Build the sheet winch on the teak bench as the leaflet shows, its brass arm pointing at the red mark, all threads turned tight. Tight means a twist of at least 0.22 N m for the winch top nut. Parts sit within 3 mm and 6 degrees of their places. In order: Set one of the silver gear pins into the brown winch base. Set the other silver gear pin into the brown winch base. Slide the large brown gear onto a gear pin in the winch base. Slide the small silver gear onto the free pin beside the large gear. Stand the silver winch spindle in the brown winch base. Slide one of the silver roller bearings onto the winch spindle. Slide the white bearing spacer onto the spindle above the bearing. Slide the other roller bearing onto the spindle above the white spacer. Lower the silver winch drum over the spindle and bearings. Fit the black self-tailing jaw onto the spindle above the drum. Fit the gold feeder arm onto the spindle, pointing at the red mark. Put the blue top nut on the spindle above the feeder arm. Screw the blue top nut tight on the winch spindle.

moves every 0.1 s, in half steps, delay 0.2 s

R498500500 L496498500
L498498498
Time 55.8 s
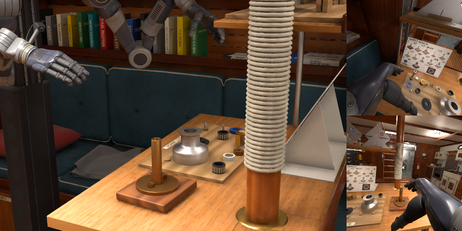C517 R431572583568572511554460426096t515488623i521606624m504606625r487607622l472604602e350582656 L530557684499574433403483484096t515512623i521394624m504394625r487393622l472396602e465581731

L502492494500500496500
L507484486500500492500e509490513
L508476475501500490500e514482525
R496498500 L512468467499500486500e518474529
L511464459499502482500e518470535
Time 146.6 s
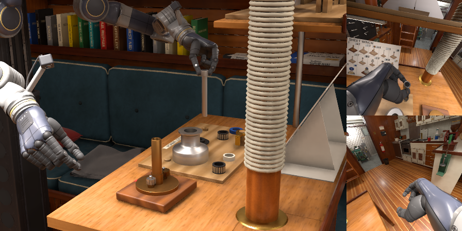C517 R453587468571571505506501400020t515523624i515571625m506543574r490541566l479539559e340546516 L519568584490571430401500514006t514468624i516438625m507455563r490458556l478458551e493552700

L430488402498530500500t508462481i508538479r500499500e533484416
L430490402498530500500e527484412
L432492404498528500500e521484413
L443496419498526500500
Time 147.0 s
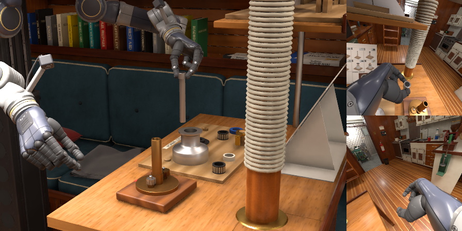C517 R453587468571571505506501400020t515523624i515571625m506543574r490541566l479539559e340546516 L503566562474571434407499536006t516468624i515439625m507455563r490457556l478458551e501548682

L454500437500522500500
L467504456500516500500t503462480
L478506471498512500500
L487508485498508500500
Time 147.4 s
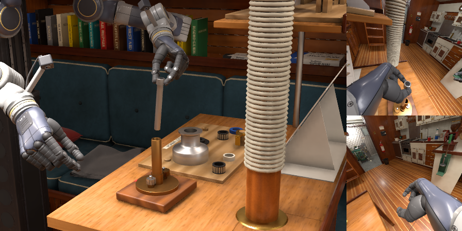C517 R453587468571571505506501400020t515523624i515571625m506543574r490541566l479539559e340546516 L492566547463571440414499551006t518468624i515439625m507455563r490457556l478458551e502547667

L492508495500506500500e499500490
L494504498e502494496
L498500502
hold
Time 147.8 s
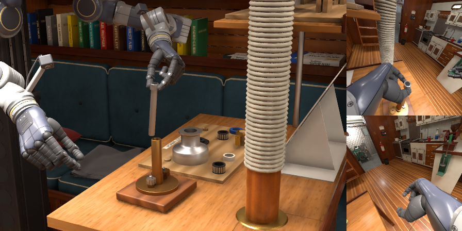C517 R453587468571571505506501400020t515523624i515571625m506543574r490541566l479539559e340546516 L489568544460571442417499556006t518468624i515439625m507455563r490457556l478458551e502547665

Lt502462480
hold
hold
hold
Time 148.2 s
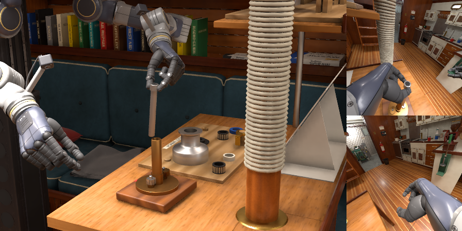C517 R453587468571571505506501400020t515523624i515571625m506543574r490541566l479539559e340546516 L490568544460571442417499556006t517468624i515438625m507455563r490457556l478458551e502547665

hold
hold
L500498506
hold
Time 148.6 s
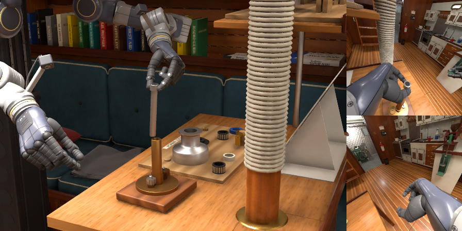C517 R453587468571571505506501400020t515523624i515571625m506543574r490541566l479539560e340546516 L490568544460571442417499556006t517468624i515438625m507455563r490457556l478458551e502547665

hold
Lt502462480i508538478
hold
hold
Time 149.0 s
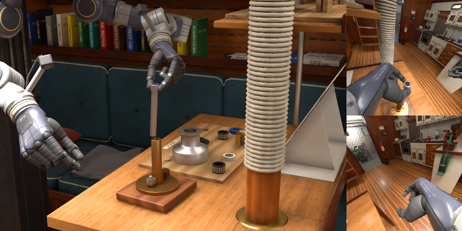C517 R453587468571571505506501400020t515523624i515571625m506543574r490541566l479539559e340546516 L490569544460571442417499556006t517468624i515438625m507455563r490457556l478458551e502547665

hold
hold
hold
L498498502
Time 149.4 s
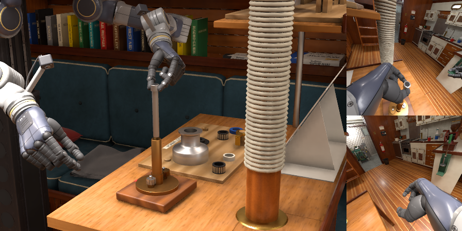C517 R453587468571571505506501400020t515523624i515571625m506543574r490541566l479539559e340546516 L490569544460571442417499556006t514468624i516438625m507455563r490457556l478458551e502547665

L496498502
L496502502
L498506502
L500508504
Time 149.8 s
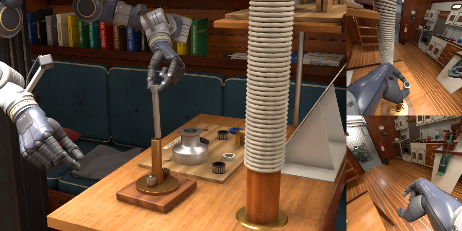C517 R453587468571571505506501400020t515523624i515571625m506543574r490541566l479539560e340546516 L489569544460571442417499556006t513467624i516438625m507455563r490457556l478458551e502547665

L500508504
hold
hold
L500508502t507462481
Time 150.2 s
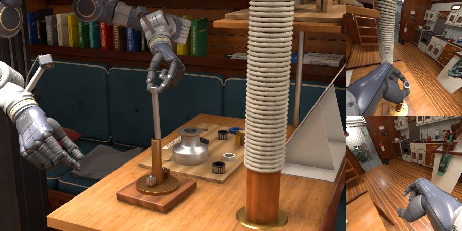C517 R453587468571571505506501400020t515523624i515571625m506543574r490541566l479539559e340546516 L489570544460571441417500556006t513468624i516438625m507455563r490457556l478458551e502548665

hold
hold
L498500504
L498494504
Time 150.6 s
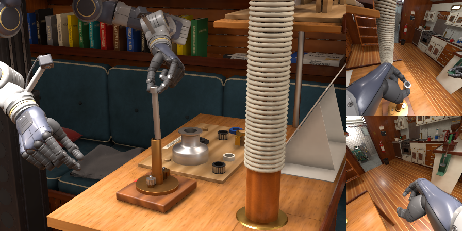C517 R453587468571571505506501400020t515523624i515571625m506543574r490541566l479539559e340546516 L490570544460570441417500556006t515468624i516439625m507455563r490457556l478458551e502548665

L500494502500500500500
hold
L498500504
L498504506
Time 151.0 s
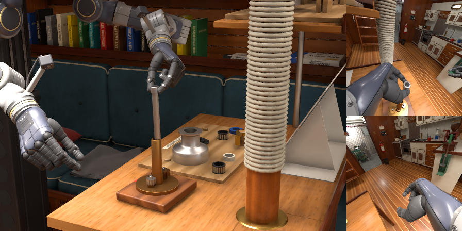C517 R453587468571571505506501400020t515523624i515571625m506543574r490541566l479539559e340546516 L490570543460571442417499556006t514468624i516438625m507455563r490457556l478458551e502548665

L498506506
L500508504
hold
hold
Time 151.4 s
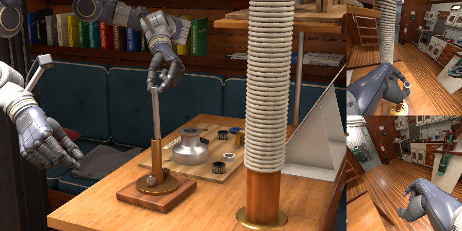C517 R453587468571571505506501400020t515523624i515571625m506543574r490541566l479539560e340546516 L490570544460570441417500556006t514468624i516439625m507455563r490457556l478458551e502549666

hold
L498500502
L498494502
L498494500t507462481
hold
